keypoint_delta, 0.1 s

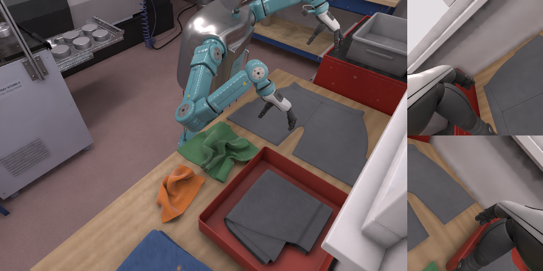R 275 668 691, 0 100 0, 89 0 -46, 96, tips 15 -12 123, 21 106 124, 4 106 125. L 520 543 1032, 0 100 0, -89 0 46, 96, tips 15 12 123, 21 -106 124, 4 -106 125. Base. Camera 867, 0 74 68, 100 0 0

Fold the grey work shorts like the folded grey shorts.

R500500500 L500500500 B516519497
